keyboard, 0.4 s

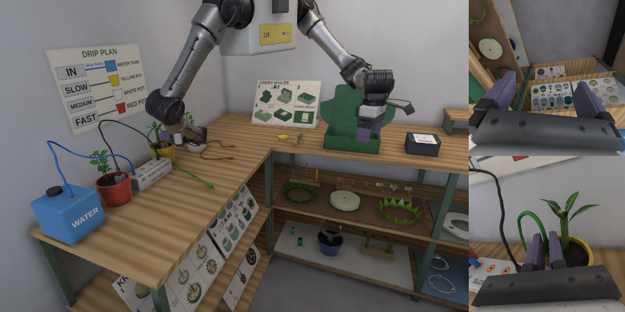R -357 401 1160, -98 0 19, 19 0 98, 11. L 434 330 840, 0 100 0, -70 0 -71, 94. Camera 551, -3 41 91, 100 6 0

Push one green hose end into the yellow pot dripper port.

R> d5 f19 s3 k1 l2 x11
